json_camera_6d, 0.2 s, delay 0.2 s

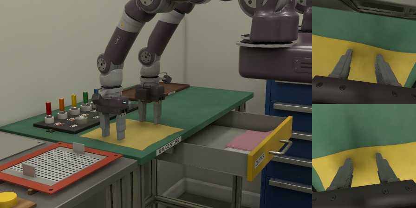R -21 54 1482, 0 97 24, 83 13 -54, 50. L -133 94 1321, 2 97 23, -83 -11 55, 50. Base. Camera 1262, -1 -97 -23
{"right": {"position": [-0.021, 0.054, 1.482], "rotation": [0.559, -0.199, 0.805, 0.829, 0.132, -0.544], "gripper": 0.050}, "left": {"position": [-0.133, 0.094, 1.321], "rotation": [-0.557, 0.199, -0.806, -0.830, -0.113, 0.546], "gripper": 0.050}, "base": [0.000, 0.000, 0.000]}

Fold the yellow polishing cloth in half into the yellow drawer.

{"right": {"position": [-0.021, 0.057, 1.483], "rotation": [0.559, -0.199, 0.805, 0.829, 0.133, -0.543], "gripper": 0.050}, "left": {"position": [-0.134, 0.099, 1.320], "rotation": [-0.555, 0.200, -0.807, -0.832, -0.115, 0.543], "gripper": 0.050}, "base": [0.000, 0.000, 0.000]}
